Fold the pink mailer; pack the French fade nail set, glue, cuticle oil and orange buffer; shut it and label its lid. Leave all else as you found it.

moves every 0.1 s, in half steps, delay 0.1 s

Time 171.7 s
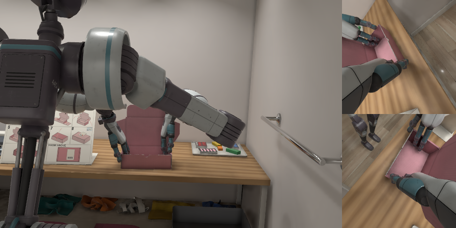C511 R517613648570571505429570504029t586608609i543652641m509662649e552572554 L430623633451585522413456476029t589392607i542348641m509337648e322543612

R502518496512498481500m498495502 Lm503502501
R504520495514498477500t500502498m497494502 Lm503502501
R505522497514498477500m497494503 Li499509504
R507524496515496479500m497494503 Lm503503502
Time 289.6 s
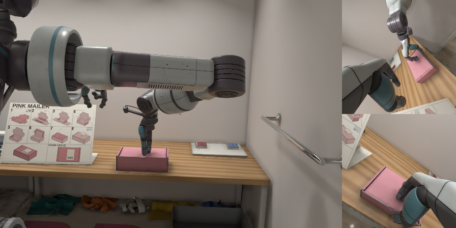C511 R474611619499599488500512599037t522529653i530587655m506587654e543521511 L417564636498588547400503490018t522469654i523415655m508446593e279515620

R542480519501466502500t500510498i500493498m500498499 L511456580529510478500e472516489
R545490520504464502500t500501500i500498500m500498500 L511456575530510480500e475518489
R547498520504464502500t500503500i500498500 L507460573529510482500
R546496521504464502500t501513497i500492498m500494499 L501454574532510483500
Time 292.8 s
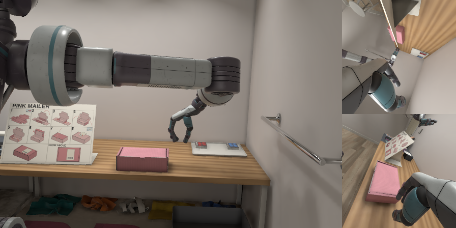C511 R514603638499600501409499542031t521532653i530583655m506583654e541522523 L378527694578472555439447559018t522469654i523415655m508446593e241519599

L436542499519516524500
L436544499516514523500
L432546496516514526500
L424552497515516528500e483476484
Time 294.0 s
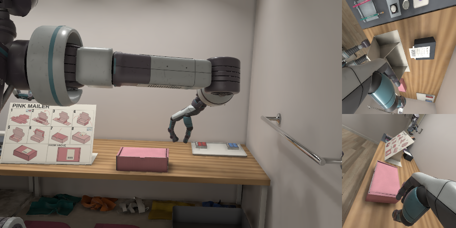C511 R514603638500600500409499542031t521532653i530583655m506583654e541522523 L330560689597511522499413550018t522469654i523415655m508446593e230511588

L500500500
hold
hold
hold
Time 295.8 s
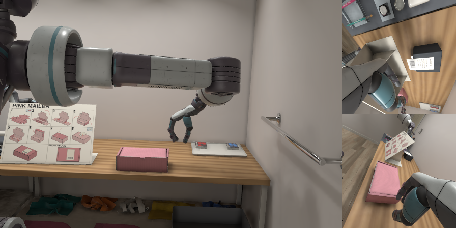C511 R514603638500600500409499542031t521532653i530583655m506583654e541522522 L334587689598511518501414550018t522469654i523415655m508446593e234521593

L515602493e519548512
L510588497e517542509
L507576500e517536509
L503552498
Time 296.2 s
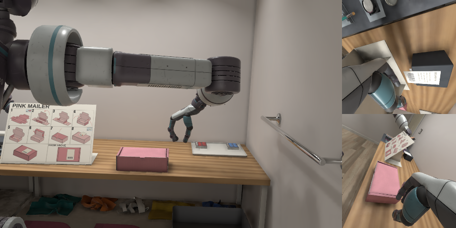C511 R514602638500600501409499542031t521532653i530583655m506583654e541521522 L337606688598511518501413550018t522469654i523415655m508446593e238531595

L502520499
hold
hold
L499524503t500496500i500501500
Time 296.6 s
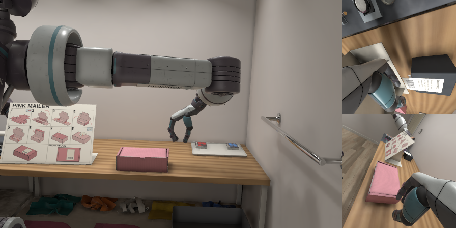C511 R514603638500600500409499542031t521532653i530583655m506583654e541522522 L337611688598511518501413550018t522469654i523415655m508446593e240535596

L502546511
L502542522t500491498i501507498m500500498
L502518534500498500500t500499500i500502500m500500499
L501502525t500498499i500502500
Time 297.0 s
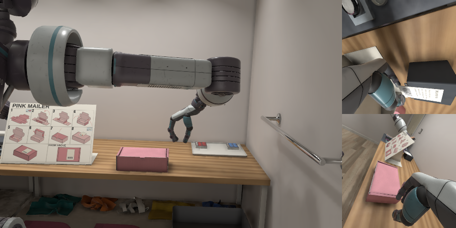C511 R514603638500600500409499542031t521532653i530583655m506583654e541522522 L337618692598511518501414550010t522462653i523419654m508446592e243539598

Lt501492498i501507499m500500498
Lt500502500i500500501m500500501
hold
Lt499504502i500498501
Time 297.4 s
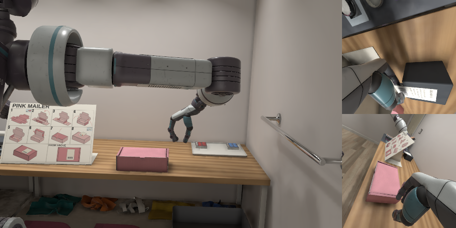C511 R514603638500600500409499542031t521532653i530583655m506583654e541522522 L337618693598511519501414550007t522461652i523421655m509446592e246540599

Lt499498501i500504500
Lt500495500i501507499
Lt500494500i501506500
Lt500495500i501505500
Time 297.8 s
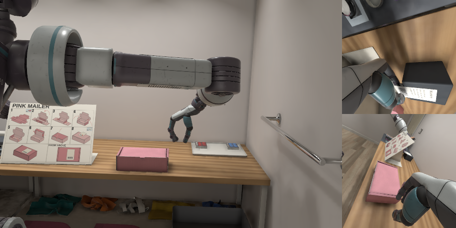C511 R514603638500600500409499542031t521532653i530583655m506583654e541522522 L337618694598511519501414550005t521460653i524424655m508446593e245540599

Lt500495500i500504500
Lt500495500i500505500
Lt500495500i500505500
Lt500495500i501505500
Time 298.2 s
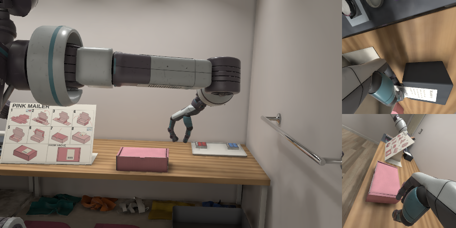C511 R514603638500600500409499542031t521532653i530583655m506583654e541522522 L337618694598511519501414550000t522454654i524430655m508446593e245540599

Lt500495500i501505500
Lt500496498i501505498m500500499
Lt500492497i501508497m500501496
Lt501492497i501508497
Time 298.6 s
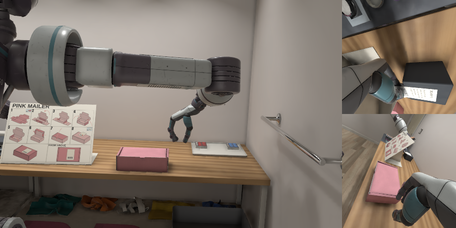C511 R514603638500600500409499542031t521532653i530583655m506583654e541522522 L337618693598511519501414550000t521452653i525433655m508446592e245540599

R500500500 Lt501491497i501509497m500500496
Lm500500496
Lm500500496
Lm500500496
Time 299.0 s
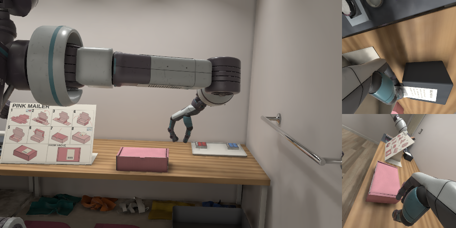C511 R514603638500600500409499542031t521532653i530583655m506583654e542522522 L337618694598511519501413550000t521451653i525434655m509446586e245540599

L500498500t501495499i501505499m500500496
L498486501m500500496
L498468501m500499498
L498454501e490470499
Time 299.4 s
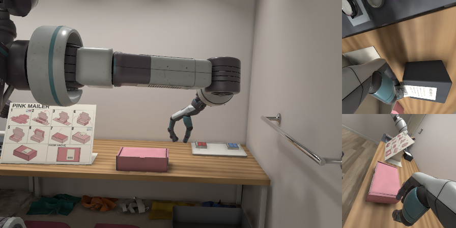C511 R514603638500600500409499542031t521532653i530583655m506583654e541522522 L337616694598511519500413550000t522451653i525434655m509446581e245539599

L499446503
L502436503
L502432503
L500426504
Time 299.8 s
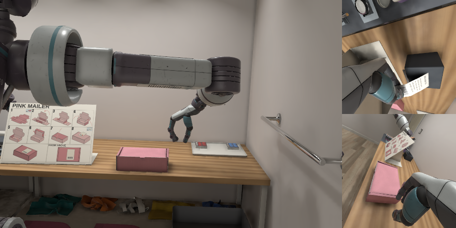C511 R514603638499600500409499542031t521532653i530583655m506583654e541522522 L337604694598512519501413550000t522451653i525434655m509445581e243533599

L499424505
L500428504e492462498
L502436503e495464499
L501460502
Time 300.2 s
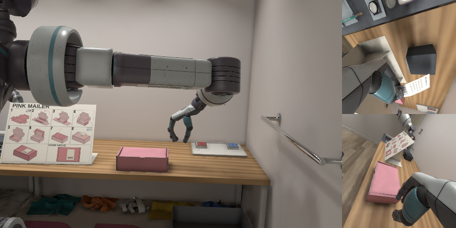C511 R514603638499600500409499542031t521532653i530583655m506583654e541522522 L337589695597512519501413550000t522451653i525434655m509445581e240525598

hold
R500502500499500498500
hold
hold
